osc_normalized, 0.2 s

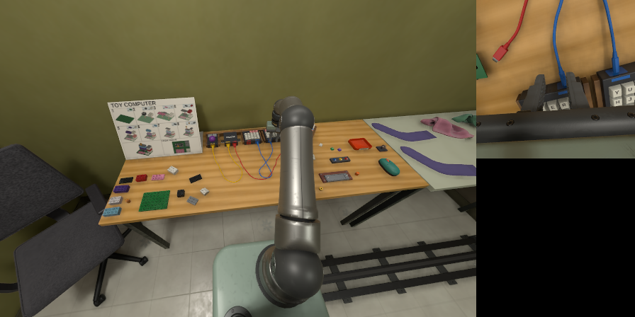R 699 -150 56, 1 0 -100, 19 98 0, 28. Base. Head -6 50. Camera 9 142 729, 64 -7 -77, -11 -99 0

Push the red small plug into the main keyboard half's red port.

[-0.052, -0.068, 0.039, 0.000, -0.003, -0.217, 0.49, 0.000, 0.000, 0.000, 0.000, 0.000]
